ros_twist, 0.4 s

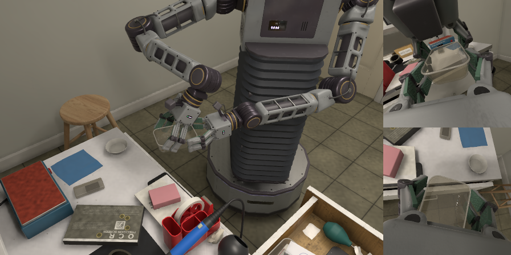R 562 -429 85, 23 -52 -82, -91 -41 1, 90. L 531 -366 71, 41 -91 -11, -91 -41 0, 84. Camera 1258 -292 707, -77 -6 -64, -8 100 0

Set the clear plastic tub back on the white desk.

right_twist: {linear: {x: -0.001, y: 0.000, z: -0.001}, angular: {x: 0.00, y: 0.01, z: 0.00}}
right_gripper: {position: 0.082}
left_twist: {linear: {x: 0.000, y: 0.000, z: 0.000}, angular: {x: 0.00, y: 0.00, z: 0.00}}
left_gripper: {position: 0.080}
